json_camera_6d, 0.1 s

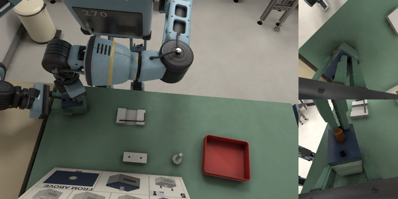R -295 21 772, 78 16 61, 17 88 -45, 48. L -244 -10 730, -4 47 88, 54 75 -38, 8. Base. Camera 740, 5 -46 -89
{"right": {"position": [-0.295, 0.021, 0.772], "rotation": [0.606, -0.452, -0.655, 0.168, 0.877, -0.450], "gripper": 0.048}, "left": {"position": [-0.244, -0.010, 0.730], "rotation": [0.841, -0.460, 0.287, 0.540, 0.751, -0.379], "gripper": 0.008}, "base": [0.000, 0.000, 0.000]}

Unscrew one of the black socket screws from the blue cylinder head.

{"right": {"position": [-0.295, 0.021, 0.772], "rotation": [0.606, -0.452, -0.655, 0.167, 0.877, -0.451], "gripper": 0.038}, "left": {"position": [-0.244, -0.011, 0.730], "rotation": [0.476, -0.764, 0.435, 0.879, 0.436, -0.195], "gripper": 0.007}, "base": [0.000, 0.000, 0.000]}
